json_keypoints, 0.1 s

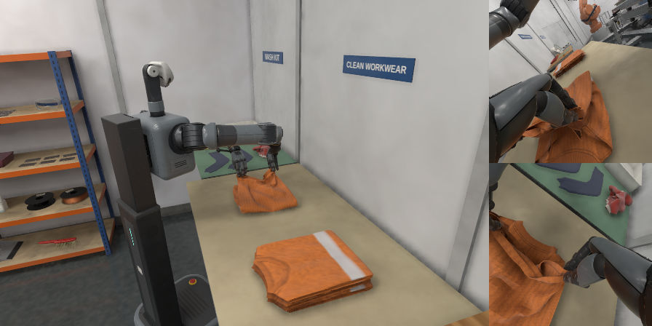R 628 -116 105, -19 -31 -93, 50 79 -36, 0, tips 16 38 124, 24 51 125, 6 51 126, -13 48 121. L 462 -21 101, -12 -29 -95, 33 89 -31, 1, tips 16 -34 124, 24 -50 125, 6 -53 126, -13 -47 121. Base. Camera -513 -1190 791, 61 70 -38, 74 -67 -6
{"right": {"points": [651.2, -79.0, 216.7, 623.4, -123.7, 108.3, 633.4, -107.9, 101.1], "thumb": [15.8, 38.3, 124.4], "index": [23.8, 51.0, 125.1], "middle": [5.6, 51.4, 125.7], "ring": [-12.6, 47.9, 121.3]}, "left": {"points": [476.1, 13.7, 214.7, 465.1, -11.7, 97.5, 458.2, -30.3, 104.0], "thumb": [15.6, -34.1, 124.2], "index": [23.8, -50.4, 124.9], "middle": [5.6, -52.6, 125.6], "ring": [-12.6, -47.2, 121.3]}, "base": [0.0, 0.0, 0.000]}

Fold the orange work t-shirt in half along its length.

{"right": {"points": [651.4, -77.0, 214.0, 623.1, -122.9, 106.3, 633.0, -107.2, 98.9], "thumb": [17.8, 52.0, 120.1], "index": [22.8, 42.8, 122.0], "middle": [5.6, 45.4, 122.8], "ring": [-12.2, 47.9, 121.3]}, "left": {"points": [475.5, 15.3, 211.4, 464.7, -11.3, 94.4, 458.2, -29.1, 100.8], "thumb": [17.7, -47.1, 120.3], "index": [22.7, -42.3, 121.8], "middle": [5.6, -46.8, 122.6], "ring": [-12.1, -47.1, 121.2]}}
